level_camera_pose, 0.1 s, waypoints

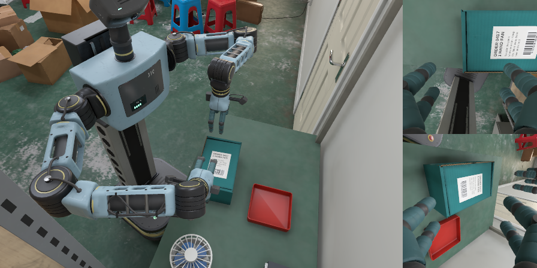R 20 669 405, 18 71 68, 18 -71 68, 83, tips 19 -50 131, 19 49 131, -19 50 131, -19 -50 131. L 73 685 662, 3 100 0, -25 0 -97, 83, tips 18 50 131, 19 -50 131, -19 -50 131, -19 50 131. Base. Camera 911, 1 76 65, 100 -1 0
R505667351518571568518429568083t500500500i500500500m500500500r500500500 L518671415503600500475500403083t500500500i500500500m500500500r500500500 B500500500

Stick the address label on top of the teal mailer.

R507677354517571568518429569084 L518671415503600499476500403084
